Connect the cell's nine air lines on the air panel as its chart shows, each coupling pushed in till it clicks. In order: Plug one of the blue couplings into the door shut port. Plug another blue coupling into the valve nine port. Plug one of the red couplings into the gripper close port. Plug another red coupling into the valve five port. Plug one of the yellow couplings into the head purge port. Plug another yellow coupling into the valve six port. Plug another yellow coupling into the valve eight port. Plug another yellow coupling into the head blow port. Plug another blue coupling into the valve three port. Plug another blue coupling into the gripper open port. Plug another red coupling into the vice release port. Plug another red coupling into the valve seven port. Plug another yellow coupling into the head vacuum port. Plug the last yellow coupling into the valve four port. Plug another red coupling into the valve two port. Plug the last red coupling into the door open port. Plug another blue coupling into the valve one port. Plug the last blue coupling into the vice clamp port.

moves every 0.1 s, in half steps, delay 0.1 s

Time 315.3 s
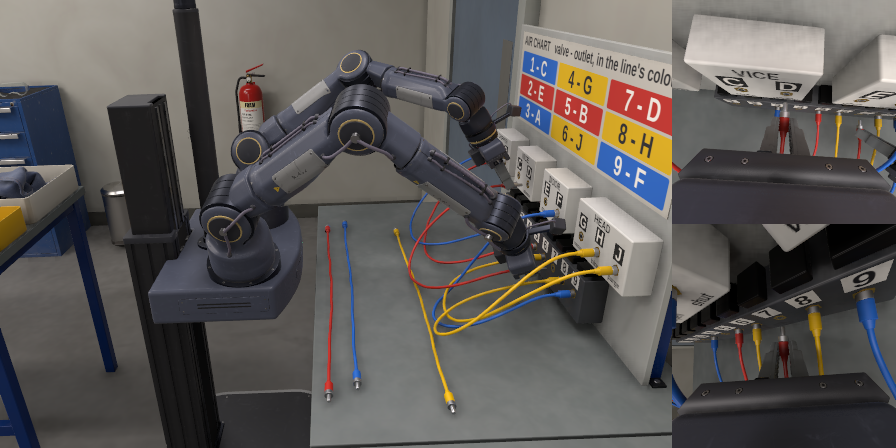C524 R599640503550573546501553415014e507549472 L598610552550586501502500400014e512550605

hold
hold
hold
L496498502
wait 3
R508498505500498498500 L508496501500502498500
R521498509500496496500 L518496501
R522498507 L522498501500502498500e516522493
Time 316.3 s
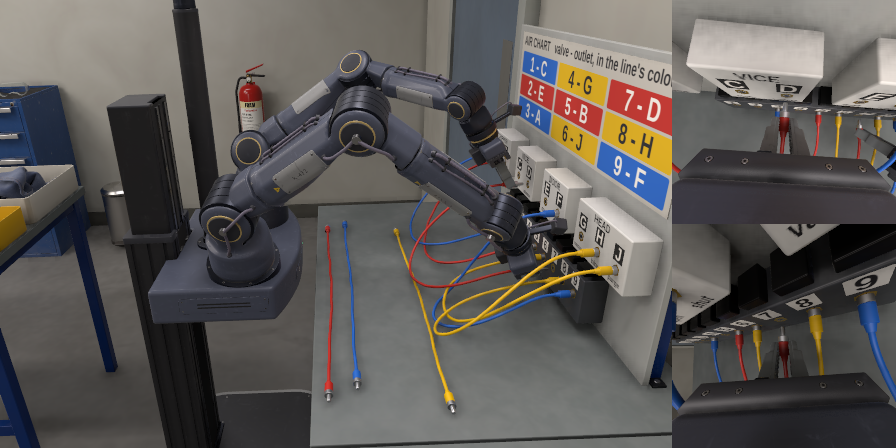C524 R600640504550573547502553415014e507550472 L600610552551586501501500400014e512550605

R520498503500500498500 L518498499
R518496501 L518498503500500498500
R520496501 L520496501
R524496500 L524496500
R524494500 L524494500
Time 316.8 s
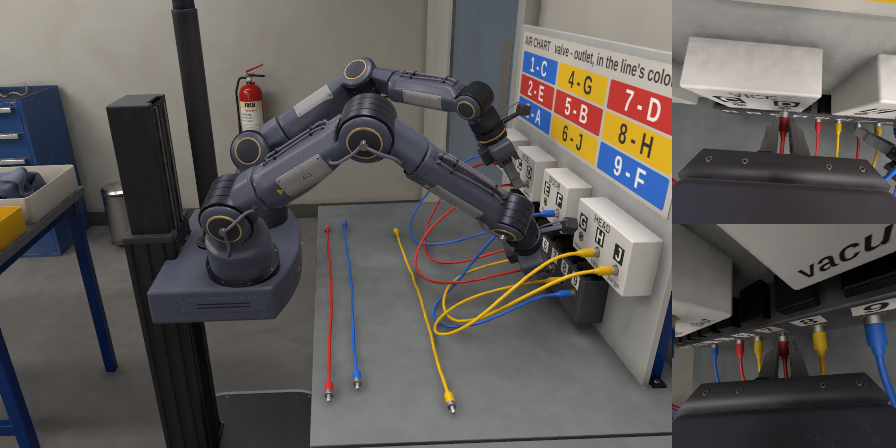C524 R605640504549573547503553415014e510553474 L604610552550587501501501400014e515554603

hold
hold
R504496502 L504496502
R498496502 L496498502
R496496502
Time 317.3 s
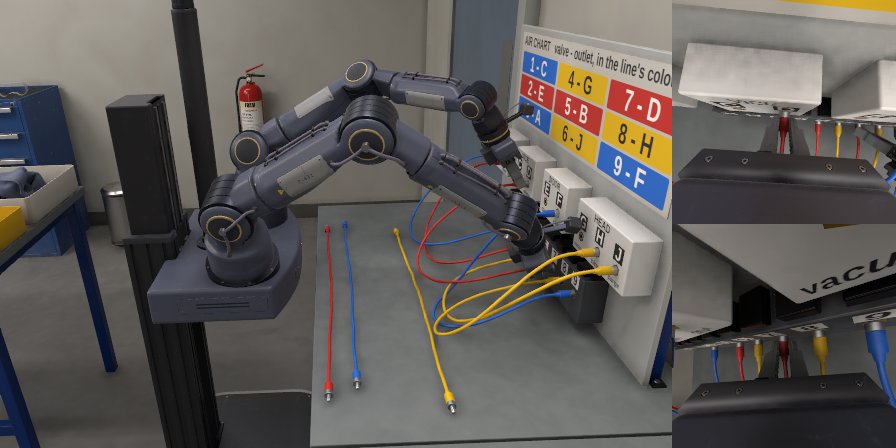C524 R606640504549573547503553415014e512554475 L605610552550586501501501400014e515556601

R496496502 L496498502
hold
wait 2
R498496502500500498510 L496496502500500500510
hold
hold
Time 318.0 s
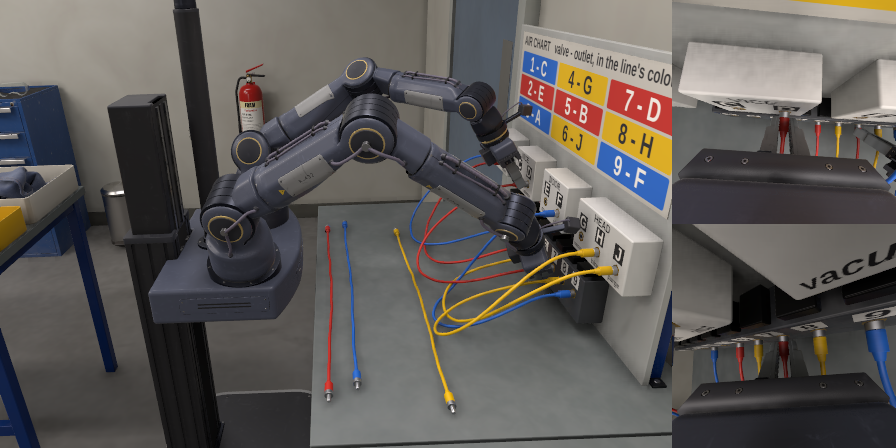C524 R606640504550573547503553415014e511553474 L605610552551586500500500400014e515554602

L496498500
R496496498500500500500 L496498500
R489488493 L492486501
R479474483 L482470501
R464452470 L468450500
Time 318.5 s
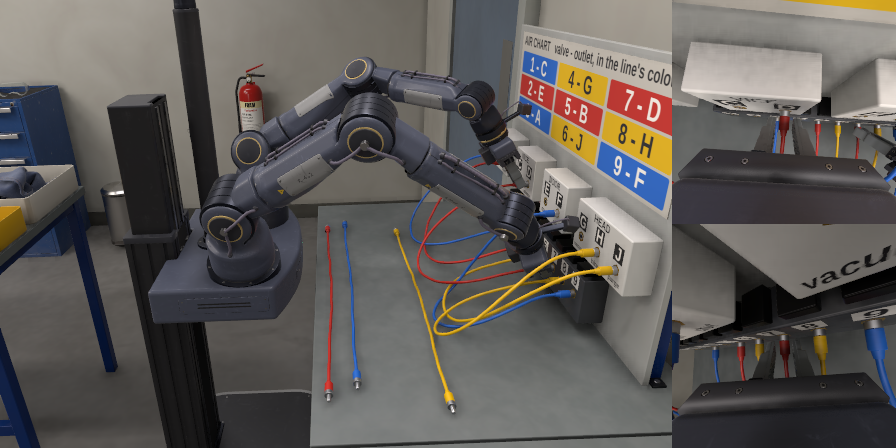C524 R605639504550572547503553415024e510552473 L604609552551586501501500400024e514554603

R451432457 L456436503500498500500
R442422450 L449444509500492500500
R440424444498504500500 L449466517500484500500
R438434436496512500500 L454494525500476500500e479476515
R435444426494520502500 L454514529500470500500
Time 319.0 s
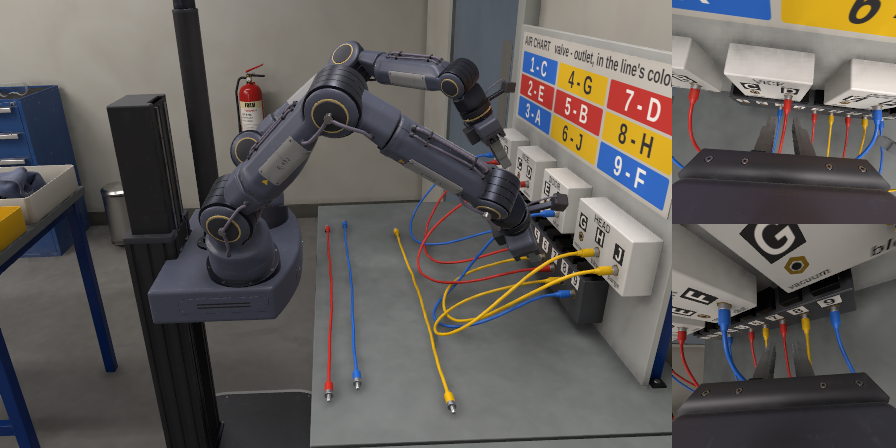C524 R593622492551572546502552415024e495539468 L594597553551586504506500400024e507544606

R434456418490526503500 L454528533500466500500
R434464414488530503500 L452534535500466500500
R432464408488534503500 L452538537500464500500
R432464410488534503500 L452538535500464502500
R430466411488534505500 L452538535500464502500
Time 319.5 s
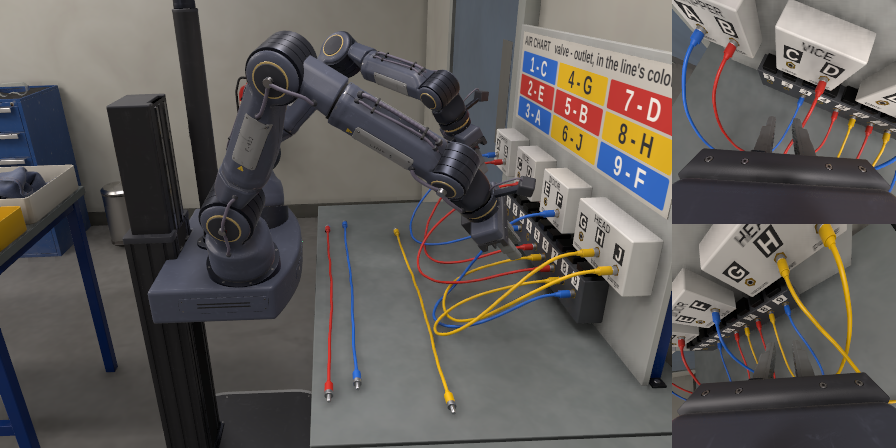C524 R576611469559576526480545413024e475526469 L582604562548586519536500407024e502538608

R428466409488534507500 L450540537500462502500
R428464409490534507500 L452538535498464500500
R428464409490534507500 L452538535498464500500e498500504
R430466413488532507500 L452538535500464500500
R432472416489532509500 L452538535500464500500
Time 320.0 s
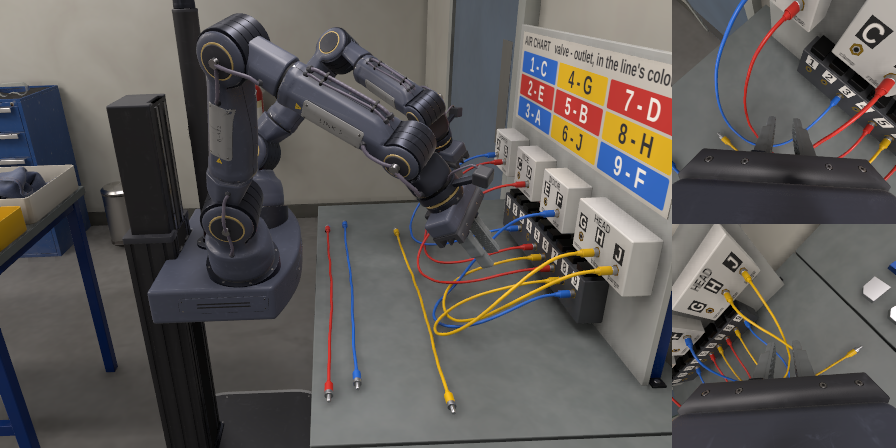C524 R558602445559580500452536420024e457520471 L569615571539586533565500424024e500536608

R441492428491534509500 L450538535500464500500
R454516443491538509500 L450538535500462502500
R472550466491538511500 L450540533500462502500
R487572485493536511500 L452538531498464500500
R492584495493536511500e582504525 L450538533500464500500
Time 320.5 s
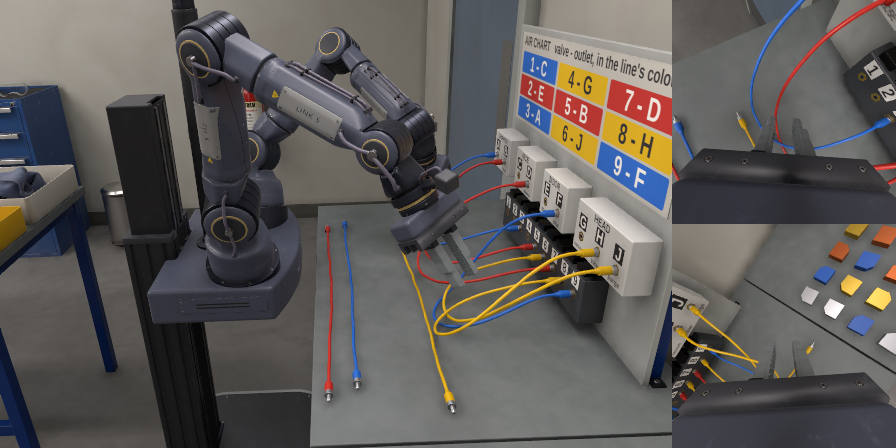C524 R544604427549584475426524437024e452519472 L557625579525586544587500450024e500537608

R492588497493538513500e601508539 L450538533500464500500
R492588499493538513500 L450540533500464500500
R492588497495538512500 L452538531498466500500
R490590499495538512500 L452540531498466500500e511512509
R490586501497538512500 L458542527500470500500e515516509
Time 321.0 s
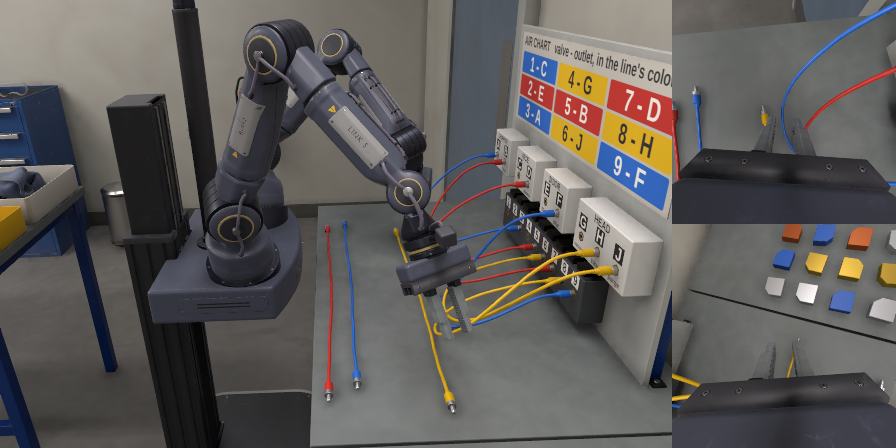C524 R543627426527586457407512465024e478523482 L544636588510586550598500480024e501537608

R490582501499536512500 L467548520500476502500
R490578499499534510500 L477550514500484502500
R494560500499526508500 L487542509500492500500
R494538502500516506500 L494530502
R496516502 L496516500
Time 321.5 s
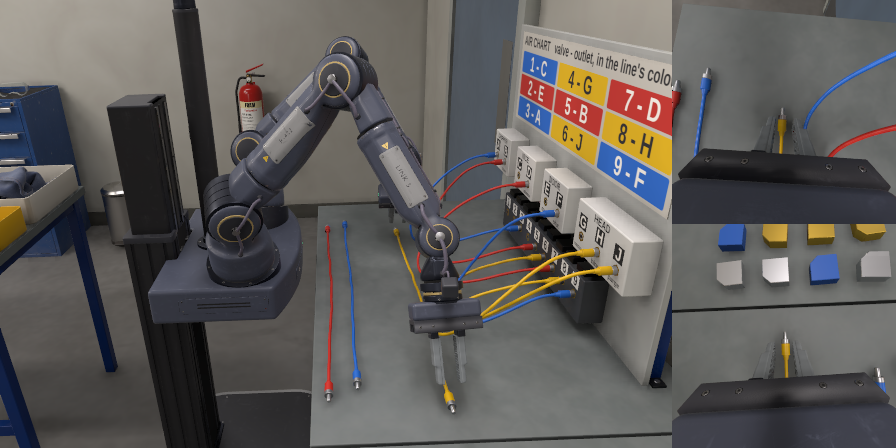C524 R541649425504586450400501495024e503538491 L537649592500586551600500500024e505542608

R496504502500502500500
R498498502
hold
hold
hold
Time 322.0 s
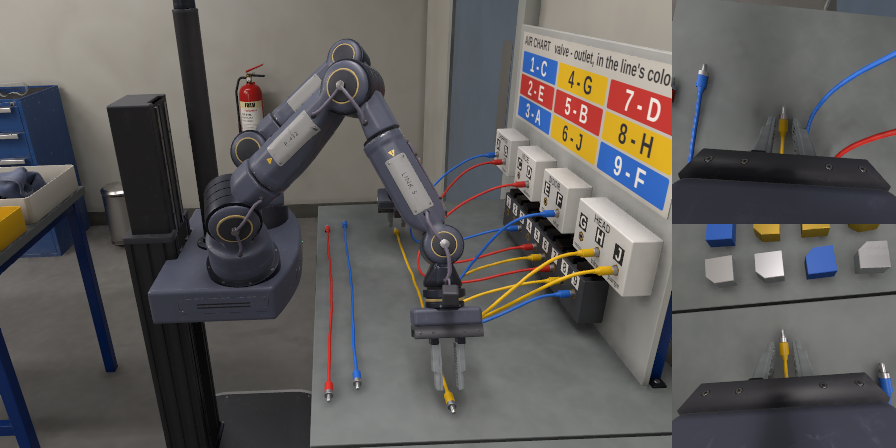C524 R541651426501587450400500498024e505540491 L537651592500586550600500500024e506543608

R498510500 L500510502500498500500
R498522500 L500524502500496500500
R500528500 L498530500500496500500
R500524500 L498528498498496500500
R498512500 L498516500
R498504502
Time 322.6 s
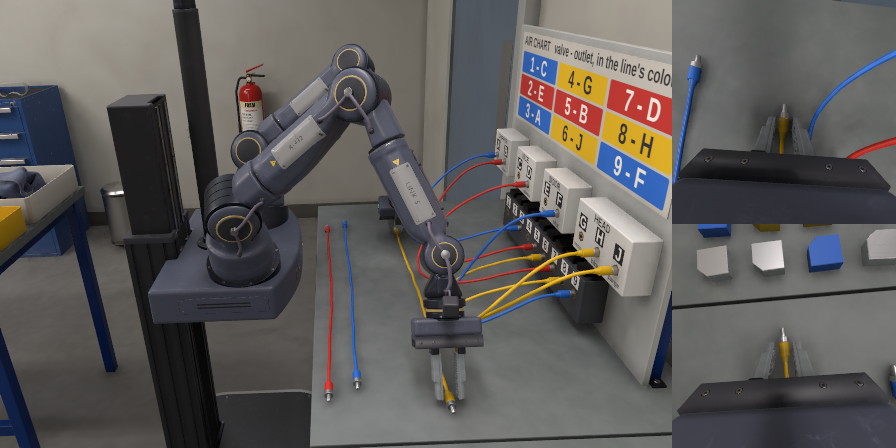C524 R541656425501587450400500498024e508544491 L537656592498587550600500502024e509546606

hold
R498498500500498500476 L498500502500500500476
hold
hold
hold
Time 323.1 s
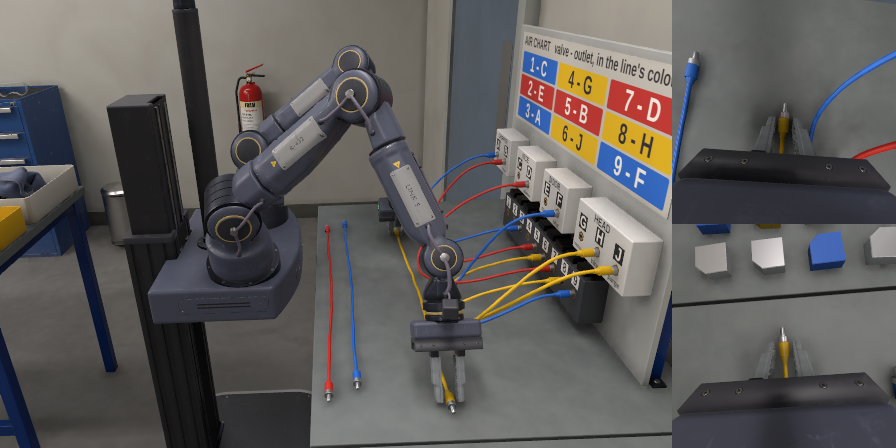C524 R541657425501587450400500497024e509544491 L537657592498587550600500503024e509547606

R498498502
hold
hold
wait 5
R498486502 L498488500
R498470504 L498472500
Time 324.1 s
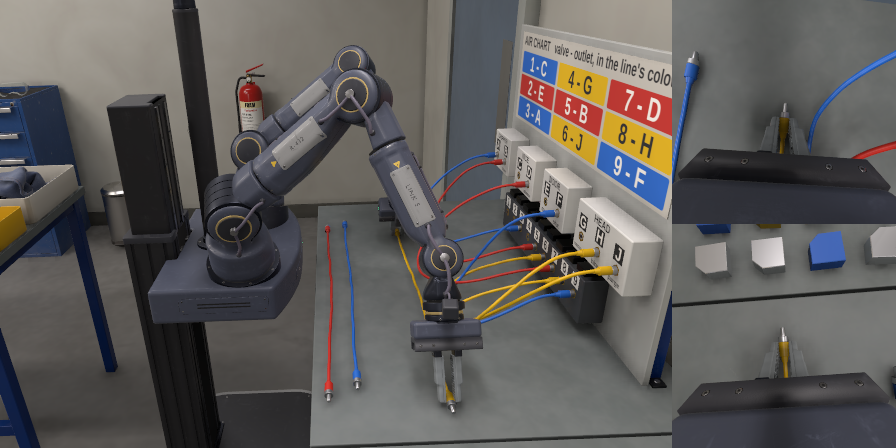C524 R541657425501587450400500497014e509544491 L537657592498587550600500503014e509547606

R492448505 L494450498500502498500
R484432505500496500500 L488434497500506498500e467464516
R466426506500486500500 L472426496500516500500e455456521
R450424505500478500500 L456426497500524502500e445450522
R442426506500470500500 L447426494500532500500e437448522
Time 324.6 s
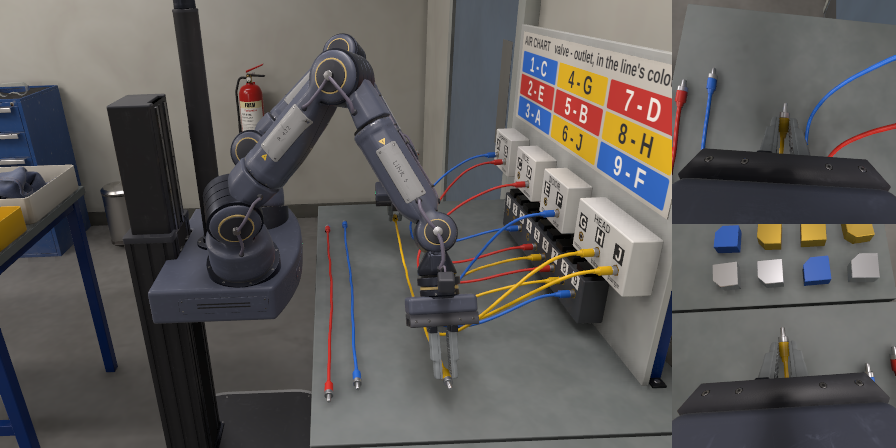C524 R538644426504587450400500493014e498534492 L534644592502587550600500497014e502539609

R449428509500466500500 L455430491502536500500
R483428515498462500500 L489430489502540500500
R521428519498462500500 L525428486500538502500
R551424521500462500500 L553424482500538502500
R564424522500462500500 L563424480500540500500
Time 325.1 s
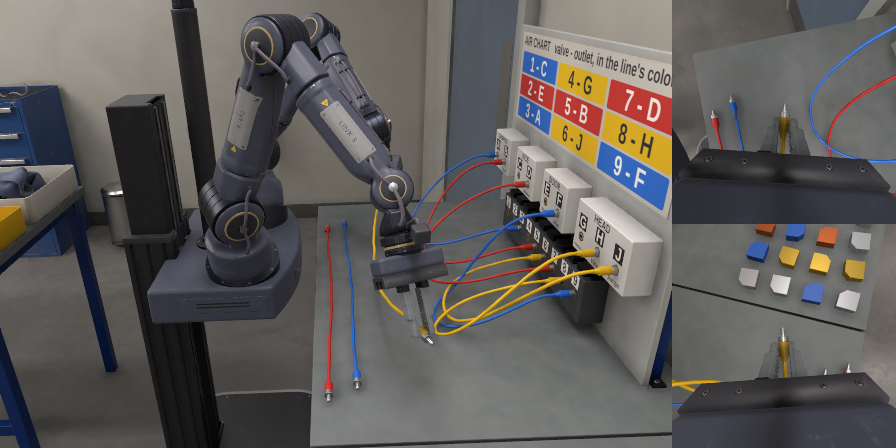C524 R531625429519586454408500462014e471520486 L529625589518586547594500465014e486527615

R568424524500460500500 L569424479500540498500
R568424526500460500500 L569426479500538498500
R568426529500460500500 L569430475500540500500
R566438534500462498500 L564444468502540502500
R567458546502462496500 L561468452506538504500e537520483
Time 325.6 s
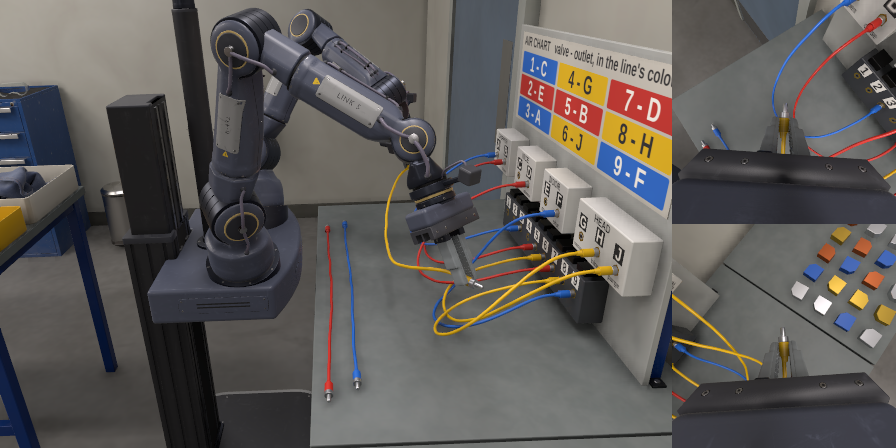C524 R549605436534587464427500432014e462518480 L547606583533587538575501434014e482526618

R566478556506462496500 L558494436511538507500
R564494564508464495500 L553516428513536507500
R565498570508464495500 L551524420513536507500
R563502574508464495500 L551528416515536507500
R561502574508464495500 L551528418517536507500
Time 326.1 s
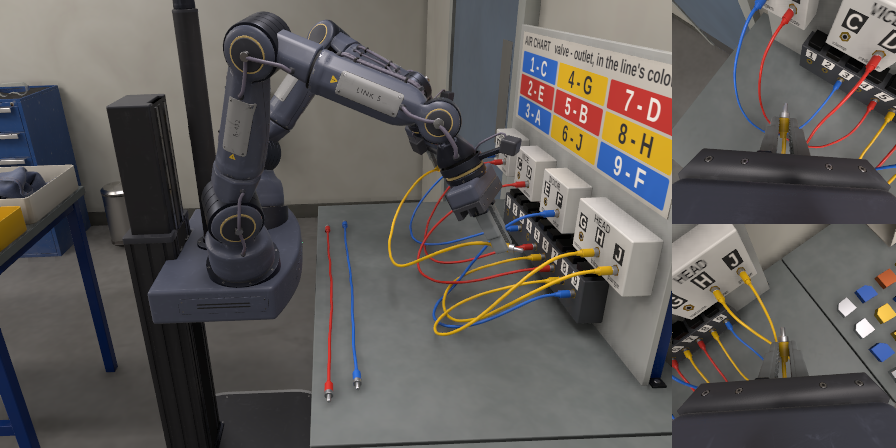C524 R567599451546587481454505411014e468520479 L563604566539586533548512413014e495533608

R561504574508464495500 L551530418516538505500
R559504572510464497500 L551528420514536503500
R559502572510464497500 L553528420516536503500e539558431
R557504568508466497500 L553532424516534501500
R550510557506472498500 L553544446512528499500
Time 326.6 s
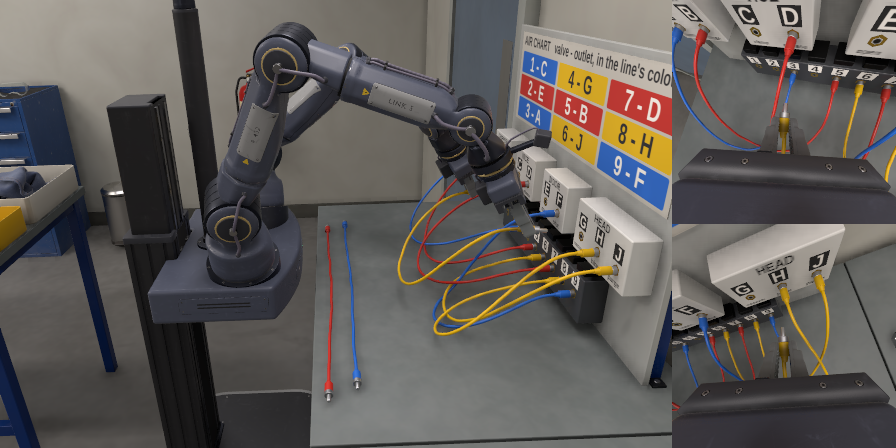C524 R583601470551586505486514402014e480525478 L577612544545584532517527405014e508546589

R539514541506480498500 L552554472508520499500
R532520526 L554570500504512500500
R525526510500496500500 L551582521
R524526504 L546580531500502498500
R526522502500500500500 L540568529
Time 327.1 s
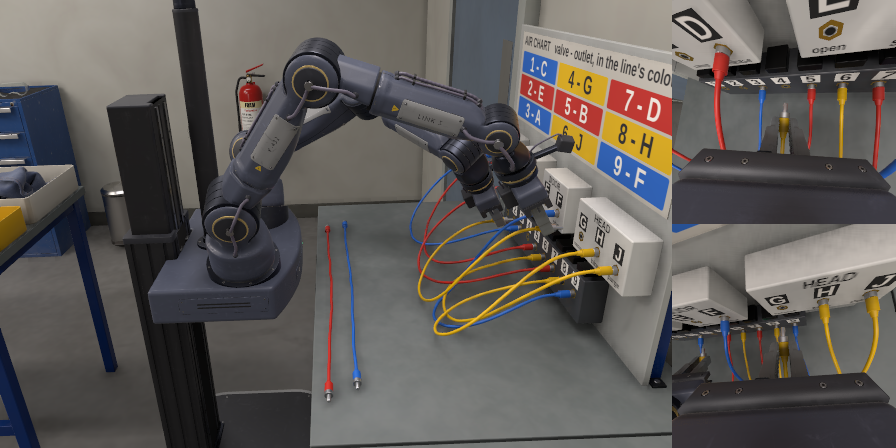C524 R594606479550585516501517402014e490531477 L592629538549582531501535406014e515561580

R522516503 L530548522
R516508501 L519528515
R508500501 L506508506
L500500504
hold
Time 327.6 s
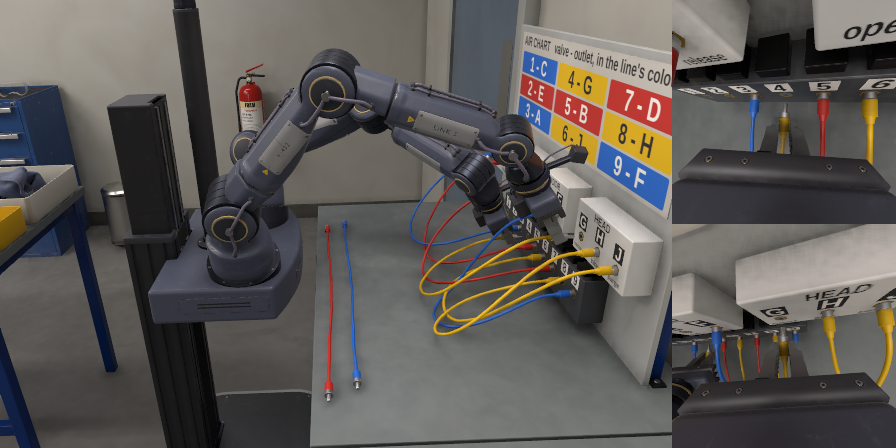C524 R600610479550585516501517402014e496535478 L599640543550581530501535406014e519568580

hold
R508498503500500498500 L508498501500500498500
R516500505500500496500 L516498501500500496500e506520498
R520500503 L518500501
R518498503 L516498503
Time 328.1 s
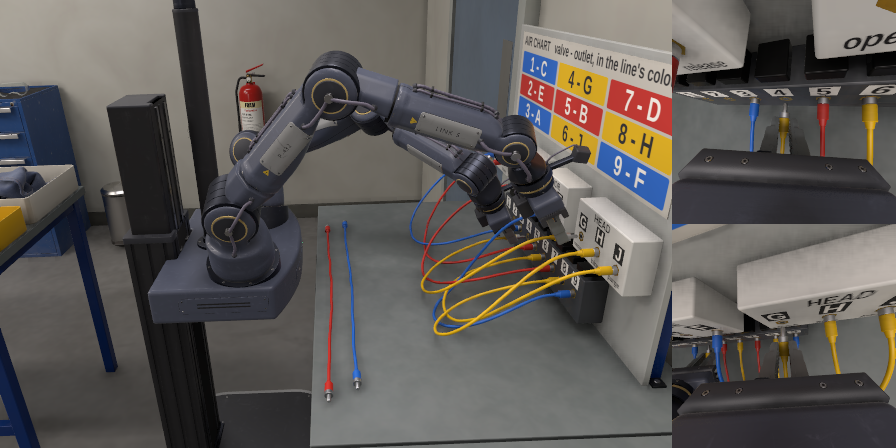C524 R602610479551585516502517402014e497536478 L601640542551581530502535406014e519570579

R518496503 L518496503
R518496501 L520498503
R524496500 L524496502
R524496500 L522496503
R522496501500500496500 L522496503
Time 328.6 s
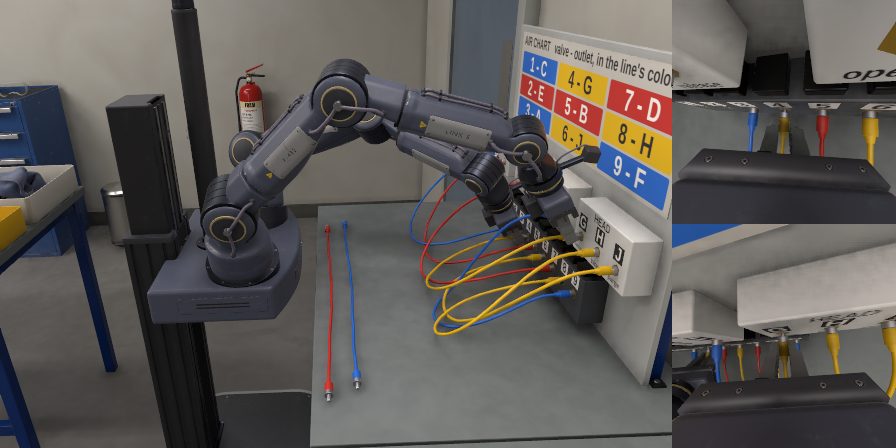C524 R605610479550585516502517402014e501540479 L604640543550581531502535406014e520575577

R518496501 L520496501
R504496502 L504498502
R496498502 L498498502
R494498502 L496498502500502496500
hold
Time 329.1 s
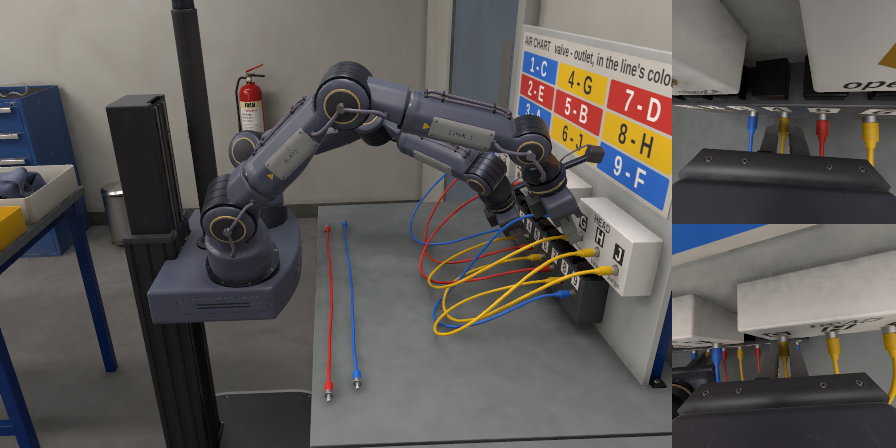C524 R607610479550585516502517402014e502540479 L606640543550581531502535406014e520575577

hold
R496498502500500500510 L498498502500500498510
hold
hold
hold
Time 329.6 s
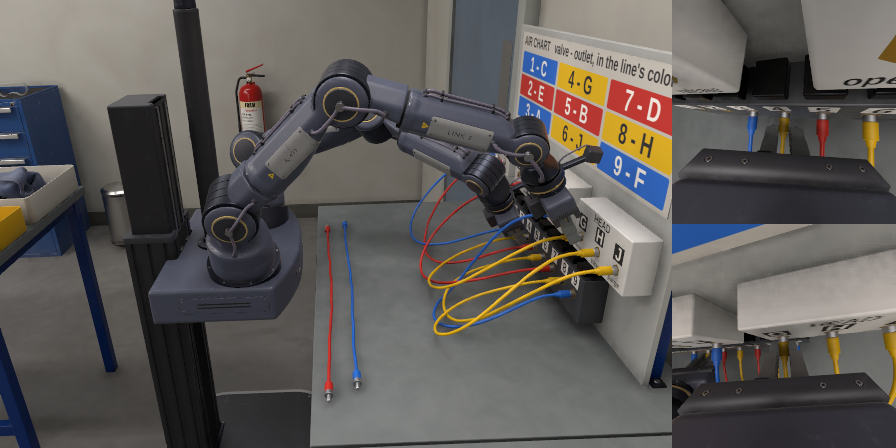C524 R607610479551585516502517402014e501540479 L605640543551580530502535406014e520574577

hold
R498496502
R498496502 L496496502
R492486501 L490486497
R482476497 L479470491
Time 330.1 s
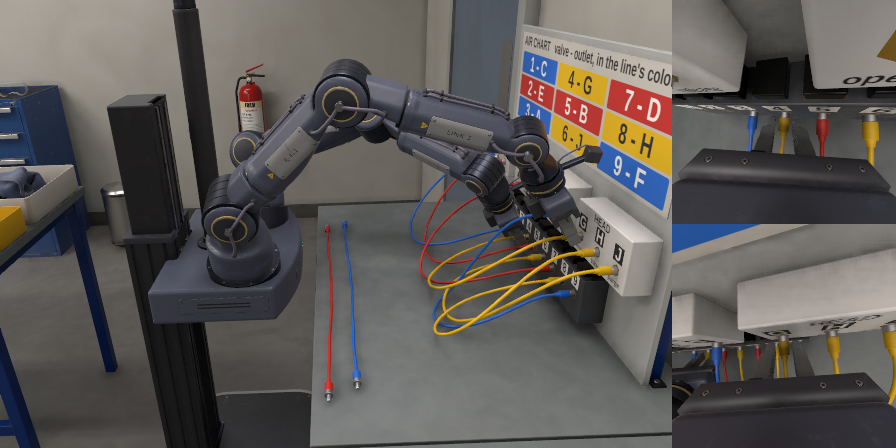C524 R606610479551585516502518402024e501539479 L605640543551580530502535406024e520574578

R467468490500504500500 L463446482
R455470487498510500500 L450428477
R443480482498516500500 L444416472
R434494478498522500500 L440410470
R428510473496526500500 L440416476498498502500e478456499
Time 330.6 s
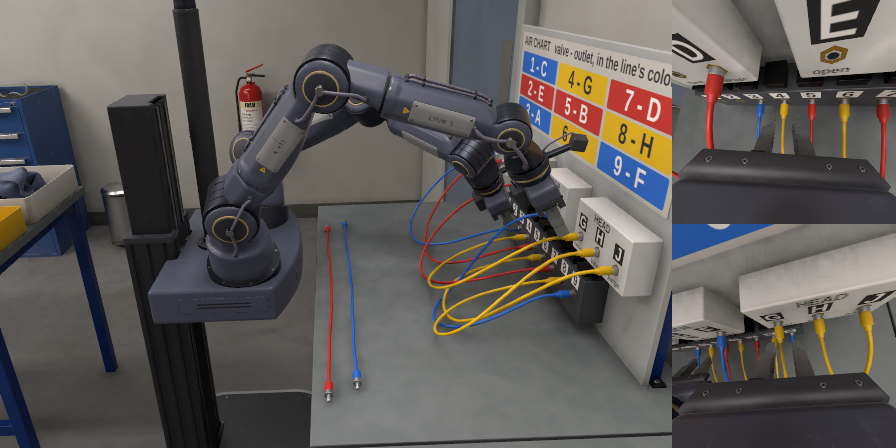C524 R597604476552585512496517402024e492532478 L596626537552580530501535406024e515562578

R424520471496530500500 L437426484498494502500
R424526471496532502500 L432458507496484500500
R422528469496532502500 L426484527494476498500
R422526471496532502500 L425508549494468500500
R420528471496534502500 L420520560492464501500
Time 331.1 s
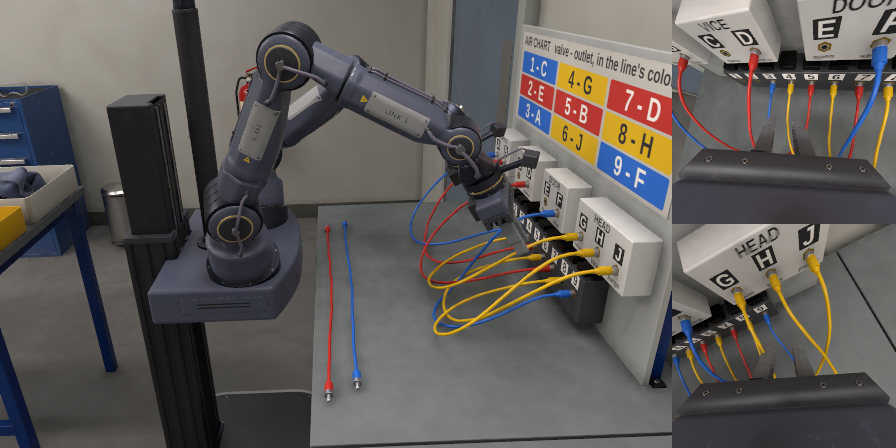C524 R578610468552585495469514406024e478523481 L579611535549581533511532406024e508549581

R420528469496534502500 L418528564492460499500e487472543
R420528469498532502500 L418528564492460499500
R420528471498532502500 L420528562492462499500
R418528471496534504500 L418528562492462499500
R418528471496534504500 L416530564492460497500
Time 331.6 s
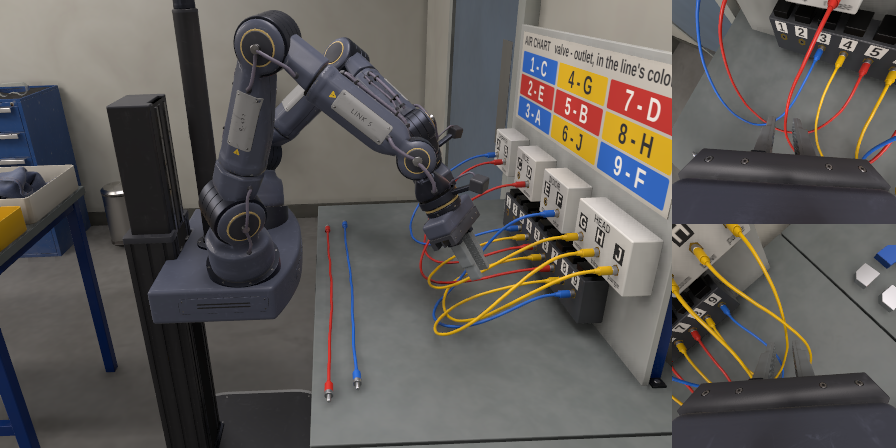C524 R557618459547585478442511419024e470519487 L558618551537583542543525413024e503540592

R420528471496532504500 L418530564494460496500
R418528469498532504500 L418528562494462496500e482482535
R420528469498534502500 L418528560494462496500
R420528471498534502500 L420528560494462494500
R418528473496532504500 L420526560494462494500
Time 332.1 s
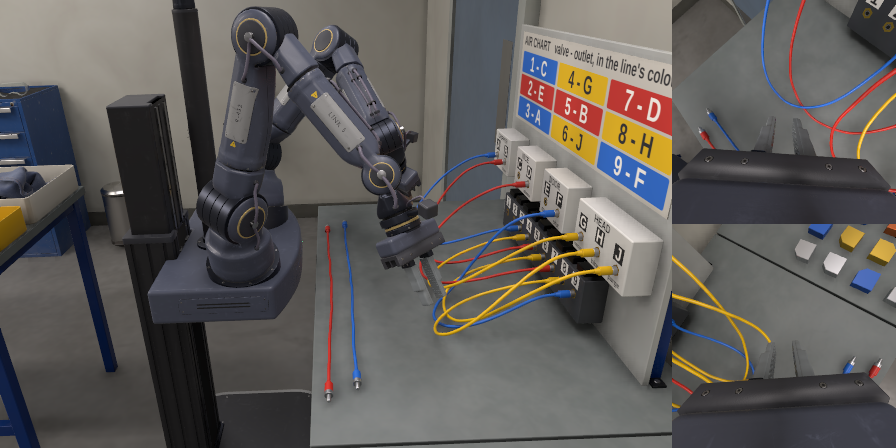C524 R536626451536586464420508440024e468518498 L536626567525585547571517432024e497534601

R416528472498532504500 L418526560494462494500
R416528472498534504500 L418528560496460494500
R416530470498534504500 L418528560496460494500
R418528471498532504500 L420526558496462494500e480488527
R418528473500532504500 L418526560495462492500
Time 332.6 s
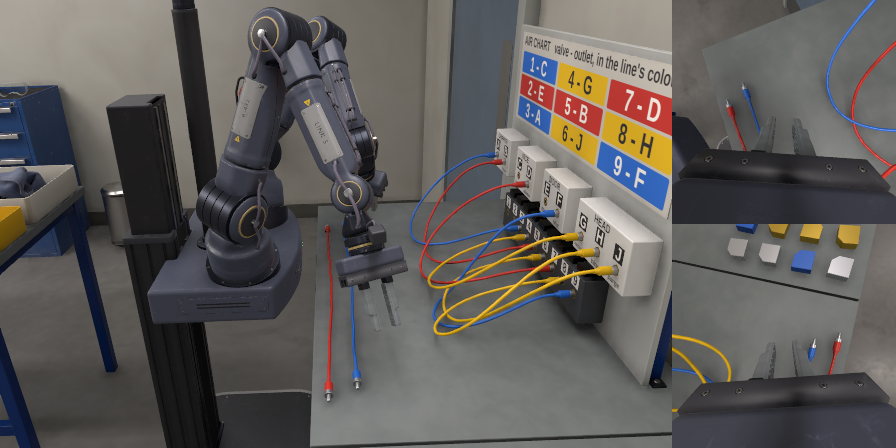C524 R515634443520586454406504467024e474520507 L515633582513586550591509461024e490529607

R420530475500532504500 L418528558497462492500
R424534475500530504500 L420530558497462492500
R439536480500524504500 L429532551498466494500
R453536487500518502500 L445536540500474496500e481486459
R469536492500512502500 L462540527500484498500e474480408
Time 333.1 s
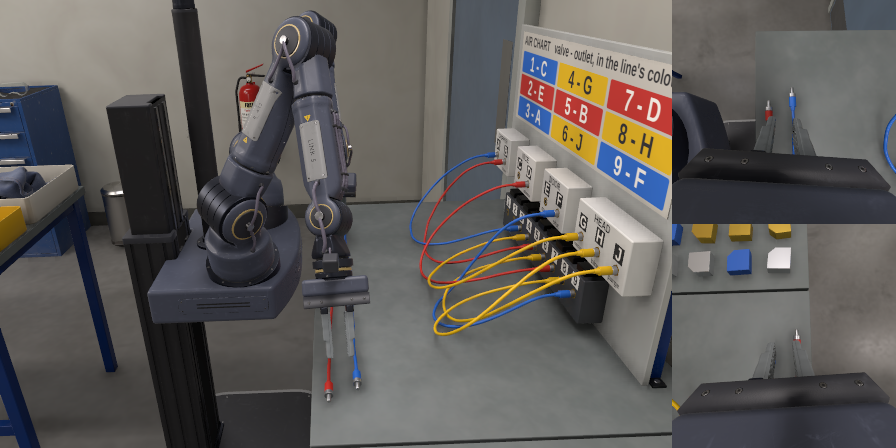C524 R495642436504587450400501493024e485525505 L494641597502587550600502493024e485526612

R480534493500508500500 L477538514500490498500e477486393
R490528497 L488534507e492500412
R496520500 L496524502e500506442
L498510502
L498502502500500498500
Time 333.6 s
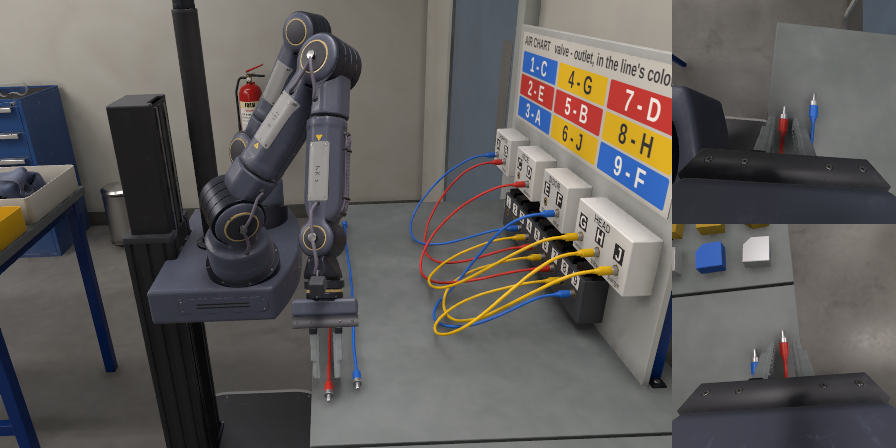C524 R491651434500587450400500500024e496531501 L488651601498587550600501502024e481524590

hold
hold
R500510500 L498510500e504506476
R502522500 L500522500e507514449
R502528500500498502500 L500530498e508520437
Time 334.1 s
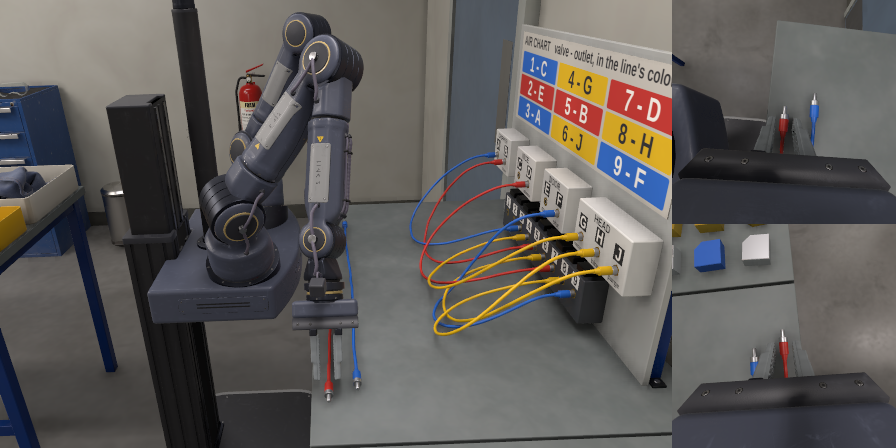C524 R491652434501587450400501500024e497532500 L488652601499587550600500502024e482525587

R500524500 L500526500e506520445
R498514500 L498516502e504512468
Le501504488
hold
R496500502500500500476 L498500502500500500476
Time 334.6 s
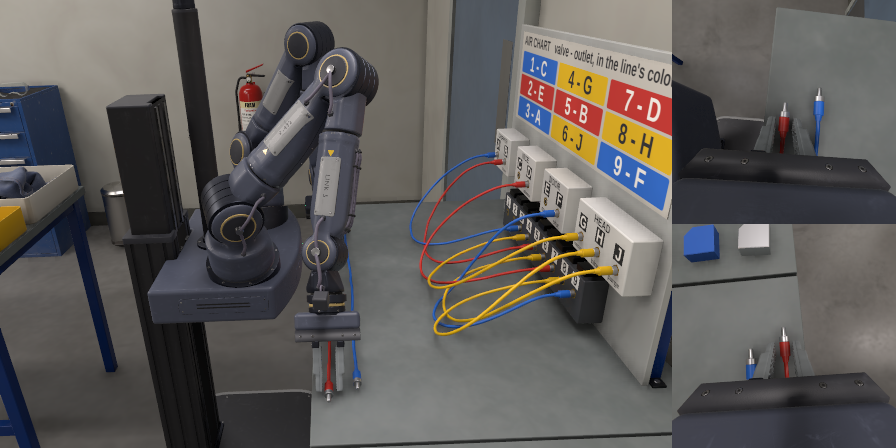C524 R491657434500587450400500499024e502537499 L489657601499587550600500502024e483528576

hold
R498498502
hold
hold
hold
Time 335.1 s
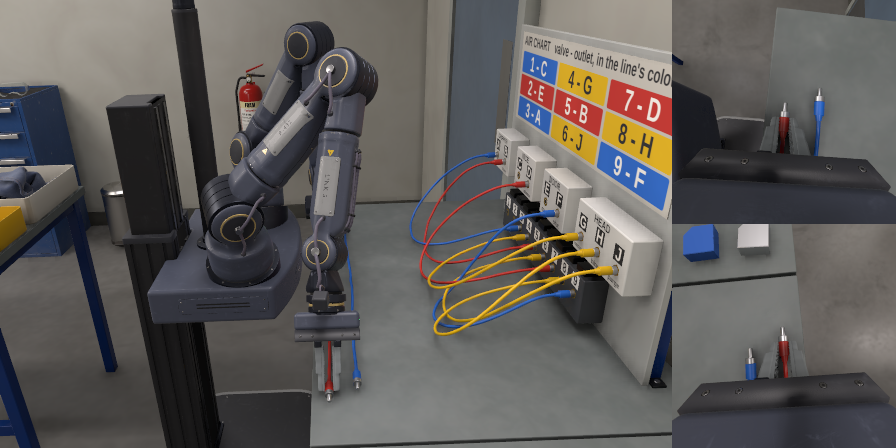C524 R491657434500587450400500499014e503537499 L489657601499587550600500502014e483528577

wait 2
R498486502 L500488500
R498472502 L500474500e473480518
R500452504500498498500 L500454500500502500500e448464532
R504434506500494498500 L504436500500506500500e431456549
R517422513500488500500 L518422501500512500500e427456573
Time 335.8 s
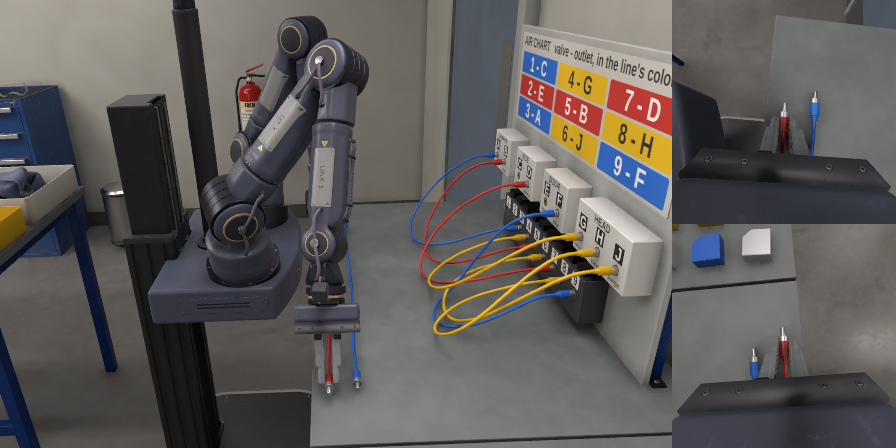C524 R492652434501587450400500498014e496532500 L489652601499587550600500502014e477524581

R533412518498480500500 L532414502500522500500e430462591
R548408523498470500500 L546410503500530500500e436474598
R556406526498464500500 L556408502502536500500e442484594
R560406526498462500500 L562404502502538500500
R560406526498464500500 L562406502502538500500
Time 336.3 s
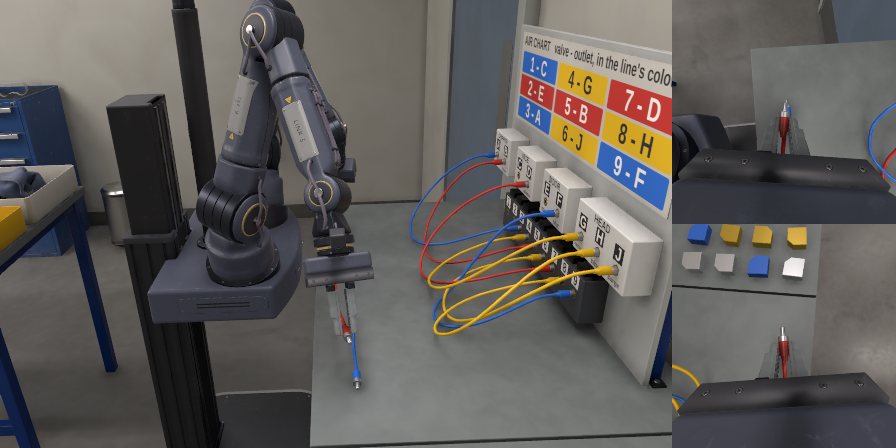C524 R501629439512587452403501477014e466517508 L499630601510587548598500480014e459515604

R560408526500464500500 L562408502502538498500
R560408528500462500500 L562410502502538498500
R560416532498462500500 L562420498500536498500
R565426540498464500500 L564432494500536498500
R568454554500468500500 L565462488498534496500
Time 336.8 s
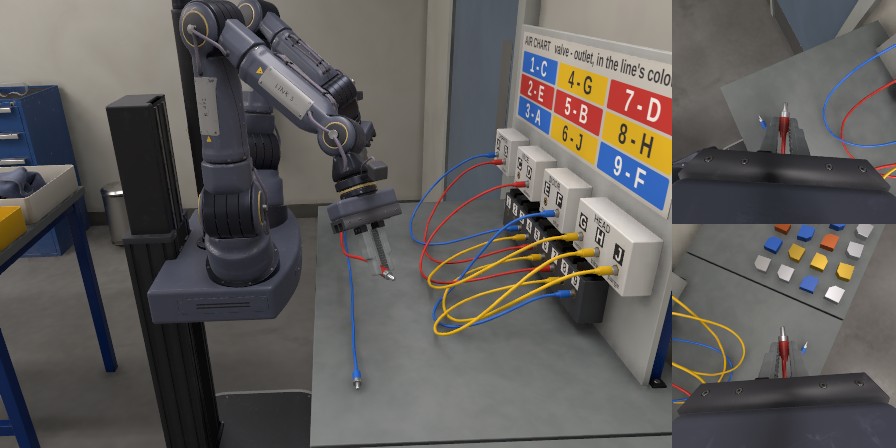C524 R517605447527587458416500445014e443514505 L515606601526587542585500448014e448516621

R575476567500468500500 L571486479495532492500
R577492575500468498500e520498469 L572504475495530492500
R577498579500470498500e530500468 L570514473493530492500
R576500581502470498500e541502479 L570516471493530492500
R576502583502470500500 L570518471493530492500
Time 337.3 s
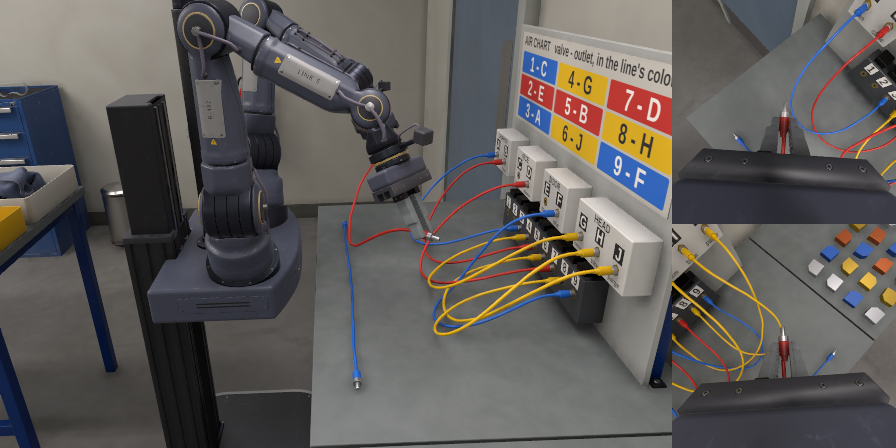C524 R537599465538586467435499424014e446514499 L534603596540587529567494426014e452516618

R578502585502470500500 L572518471492530495500
R578502585500470498500 L570518471492530495500
R576500585500470498500 L568518471492530495500
R576500585500470500500 L568518469490530495500
R576502583502470500500 L568516469490530497500
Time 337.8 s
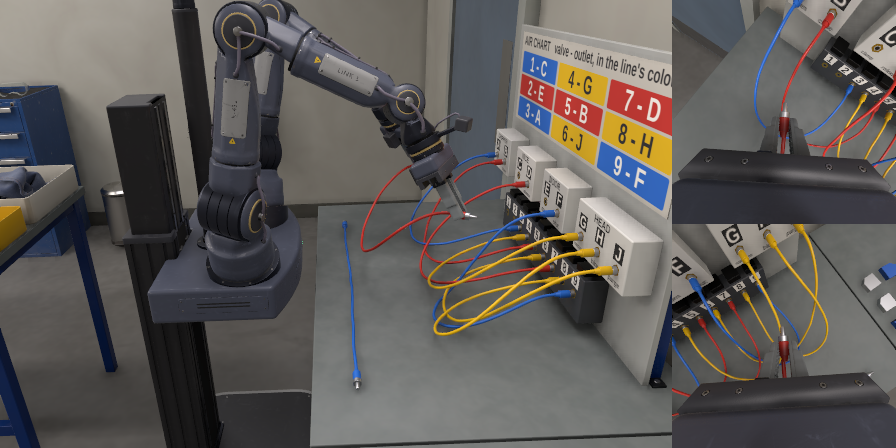C524 R557600487545586478458499409014e460515503 L553607588550586512544486411014e463517611

R574502581502470498500 L566516469490530497500
R576500585502470498500 L568516469490530497500
R576502585500470500500 L568518469490530497500
R576504581500470500500 L566520469492528499500
R569504576500472498500 L564524472492526499500
